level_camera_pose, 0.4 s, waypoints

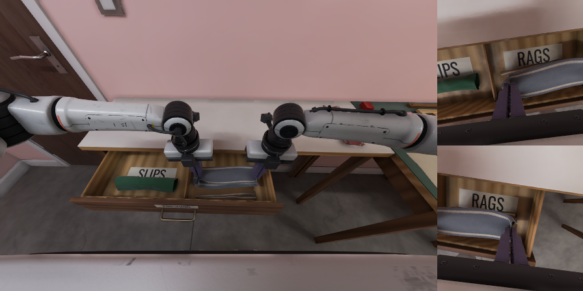R 134 476 238, -6 100 1, 100 6 -2, 4. L -72 476 244, 6 100 0, 100 -6 -2, 4. Base. Head 0 52. Camera 1276, 0 79 61, 100 0 0
R534619309494600501600506498004 L482619311506600500600494498004 B500500500 E500500

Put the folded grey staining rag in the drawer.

R533632307494600500600506497005 L481632309506600500600494498005
